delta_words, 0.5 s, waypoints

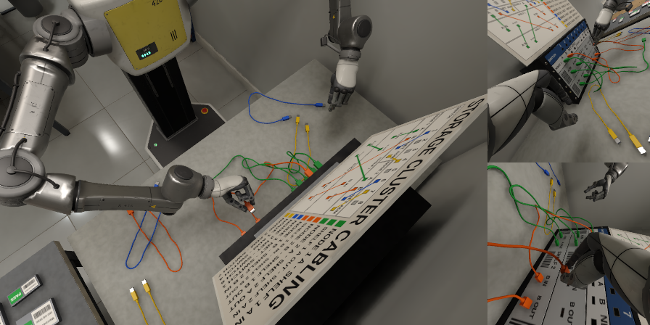R 6 779 176, 50 70 -51, 76 -8 64, 4, tips 16 37 135, 17 65 136, 7 48 68, -11 47 60. L 299 748 525, -7 97 -24, 11 25 96, 11, tips 15 -31 134, 16 -70 135, 7 -47 80, -11 -43 71. Base. Camera 941, -1 93 38, 100 1 0

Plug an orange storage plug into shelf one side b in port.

R right 24 down 4 near 22 tipaway 0 close 4t503520493i504479492m500500500r500500500 L right 0 cw 1 open 1t500500500i500500501m500500499r500500499 B500500500
